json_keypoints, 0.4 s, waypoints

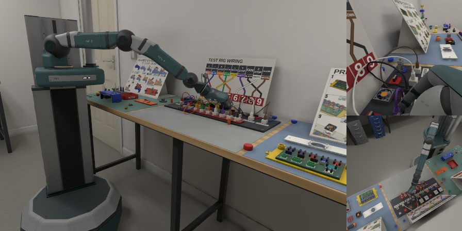R 529 705 54, -12 71 -69, 98 19 3, 1, tips 15 36 125, 16 58 126, 6 45 64. Base. Camera 1273 -94 297, -81 52 -27, 53 85 3
{"arm": {"points": [542.6, 619.8, 136.9, 518.5, 703.2, 53.5, 538.8, 707.2, 54.1], "thumb": [15.0, 35.8, 124.8], "index": [15.7, 57.9, 126.4], "middle": [6.4, 44.9, 63.6]}, "base": [0.0, 0.0, 0.000]}

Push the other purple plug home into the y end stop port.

{"arm": {"points": [543.1, 619.3, 130.0, 519.2, 702.8, 46.6, 538.9, 706.7, 47.2], "thumb": [16.1, 44.5, 122.3], "index": [17.0, 47.9, 123.4], "middle": [6.3, 44.9, 63.3]}, "base": [0.1, 0.0, 0.000]}
